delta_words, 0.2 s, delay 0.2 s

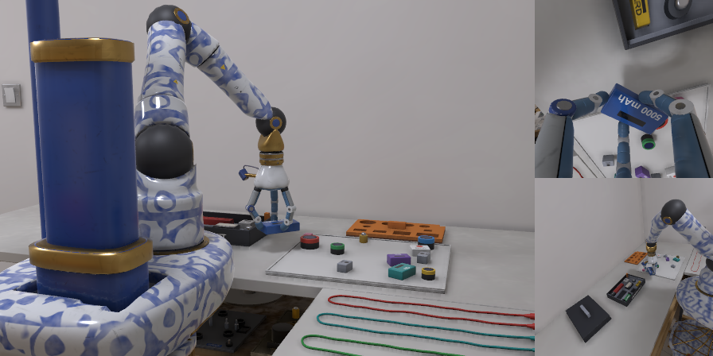R 11 325 1384, 1 100 2, 92 -2 39, 50, tips 0 -33 146, 28 16 147, -29 16 146. Base. Camera 401, 0 15 99, 100 1 0

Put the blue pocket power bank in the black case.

R left 58 up 7 away 58 tipaway 1 ccw 40 tipright 2 close 15t500507498i490494496m511496497 B500500500
